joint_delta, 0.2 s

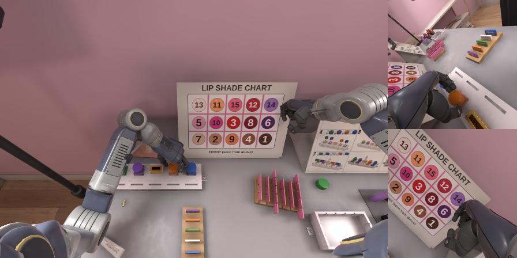R joints 79 75 -85 107 67 -63 16, 483 -311 191, 0 1 -100, 98 20 0, 9, tips 17 30 106, 18 64 108, 7 43 74, -10 40 66, -21 39 60. L joints 25 25 -40 89 55 -105 -79, 396 76 57, 0 0 -100, 31 95 0, 41, tips 16 -19 124, 24 -75 125, 7 -75 126, -10 -41 57, -22 -41 52. Torso joints 609. Base. Head 0 53. Camera 109 -1 662, 60 0 -80, 0 -100 0

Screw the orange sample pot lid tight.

Rt500500500i500499500m500500500r500500500l500500500 L531393527611389584672502t499501500i500499500m500499500r500501505l501501504 B500500500
